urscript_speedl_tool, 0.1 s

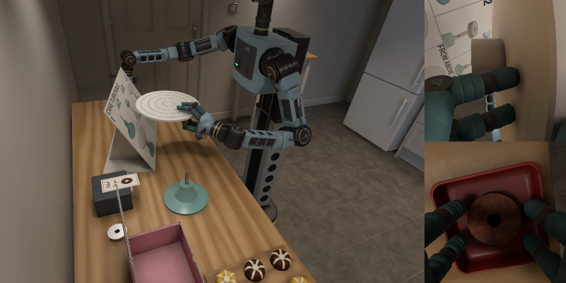R -432 662 1343, -18 98 -3, -19 0 98, 50, tips 19 -33 131, 19 33 131, -19 35 132, -19 -36 131. L -79 488 884, -91 -16 39, 15 -99 -6, 6, tips 19 33 131, 19 11 113, -19 11 113, -19 32 131. Base. Camera 696, 4 56 82, 100 -8 0

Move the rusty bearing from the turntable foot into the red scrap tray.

speedl(in_tool([0.034, 0.026, -0.202, 0.05, 0.18, -0.12]), a=5) # right
rq_move(141) # right
set_thumb([0.000, 0.000, 0.000]) # right
set_index([0.000, 0.000, 0.000]) # right
set_middle([0.000, 0.000, 0.000]) # right
set_ring([0.000, 0.014, -0.002]) # right
speedl(in_tool([0.000, 0.000, 0.000, 0.00, 0.00, 0.00]), a=5) # left
rq_move(255) # left
set_thumb([0.000, 0.000, 0.000]) # left
set_index([0.000, 0.000, 0.000]) # left
set_middle([0.000, 0.000, 0.000]) # left
set_ring([0.000, 0.000, 0.000]) # left
set_base([0.000, 0.000, 0.00])
